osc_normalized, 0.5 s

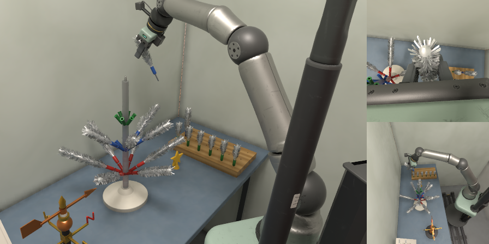R 693 262 482, 48 28 -83, 69 -70 17, 30. Base. Camera -441 520 787, 83 -33 -45, -33 -94 8

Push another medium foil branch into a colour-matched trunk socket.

[-0.221, 0.630, -0.208, -0.322, 0.053, -0.173, 0.50, 0.000, 0.000, 0.000]
